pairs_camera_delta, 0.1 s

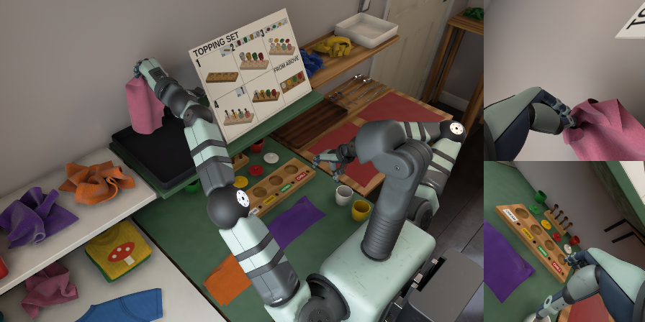R 290 42 1389, 1 73 68, -68 -50 54, 81, tips 13 -11 103, 18 87 105, 3 90 106, -10 91 103. L -267 -242 1095, -58 -7 81, 34 88 32, 0, tips 13 -31 105, 17 -42 105, 3 -42 105, -10 -38 102. Base. Camera 1165, -1 -73 -69

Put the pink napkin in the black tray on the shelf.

R: position x=+0 y=+0 z=+0 grip=-1 thumb thumb_x=+0 thumb_y=+0 thumb_z=+1 index index_x=+0 index_y=+1 index_z=+0 middle middle_x=+0 middle_y=-1 middle_z=+0 ring ring_x=+0 ring_y=+0 ring_z=+0 | L: position x=-9 y=-3 z=+12 rotation rx=+0.6 ry=-0.7 rz=+0.7 grip=+1 thumb thumb_x=+5 thumb_y=-38 thumb_z=-23 index index_x=-2 index_y=+21 index_z=-12 middle middle_x=+1 middle_y=+10 middle_z=-6 ring ring_x=+0 ring_y=+0 ring_z=+0 | base forward=+0 left=+0 turn_left=+0.0
